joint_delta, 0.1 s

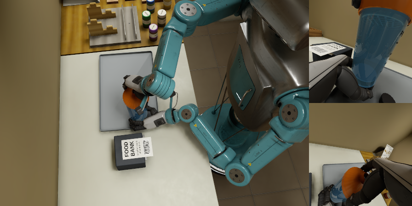R joints 108 -15 -91 54 67 -112 118, 557 35 205, 0 0 -100, 56 -83 0, 89, tips 15 -3 124, 21 102 125, 4 101 125. L joints 35 22 -56 108 -19 -65 125, 556 33 31, 53 -63 -57, -78 -63 -3, 66, tips 16 -7 124, 21 -87 125, 5 -89 125. Torso joints 262. Base. Camera 563 512 1119, -7 -43 -90, -99 15 0

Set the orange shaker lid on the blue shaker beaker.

R499495499488499501499497t500499500i500500500m499500500 L499500500498500501501485t502456490i499529496m500515498
